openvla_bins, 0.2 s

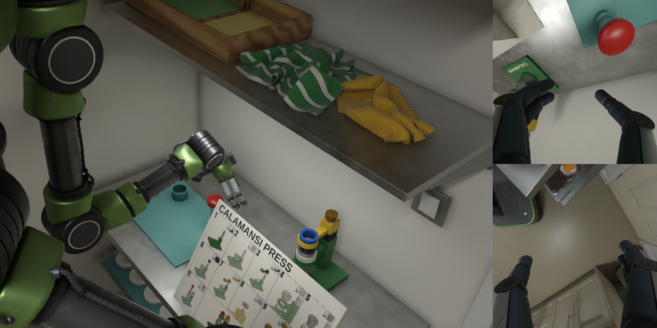R 205 556 901, -4 80 59, 100 -1 8, 126, tips 0 -75 146, 12 74 147, -12 74 147. L -24 82 1410, 39 70 60, -16 -59 79, 61, tips 0 40 145, 12 -39 146, -12 -39 147. Base. Camera 1088, 4 -80 -59

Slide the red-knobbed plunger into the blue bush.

128 128 128 128 128 128 255 128 128 128 128 128 128 128 128 128 104 125 143 128 132 123 125 128 128 128 128 128 128 128 128 128 128 128 128
